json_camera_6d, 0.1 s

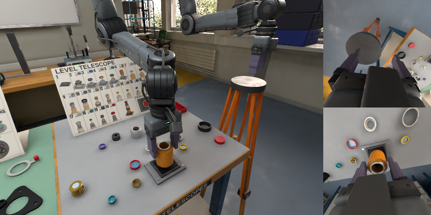R 7 123 494, 4 88 48, 86 -27 43, 64. L 391 -163 667, 4 88 48, -68 38 -63, 94. Base. Camera 1272, -4 -88 -48
{"right": {"position": [0.007, 0.123, 0.494], "rotation": [-0.503, -0.399, 0.766, 0.863, -0.269, 0.427], "gripper": 0.064}, "left": {"position": [0.391, -0.163, 0.667], "rotation": [0.736, 0.299, -0.607, -0.676, 0.378, -0.633], "gripper": 0.094}, "base": [0.000, 0.000, 0.000]}

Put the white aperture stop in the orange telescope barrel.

{"right": {"position": [0.000, 0.091, 0.485], "rotation": [-0.525, -0.392, 0.755, 0.850, -0.280, 0.446], "gripper": 0.064}, "left": {"position": [0.391, -0.163, 0.667], "rotation": [0.736, 0.299, -0.607, -0.676, 0.378, -0.633], "gripper": 0.094}, "base": [0.000, 0.000, 0.000]}
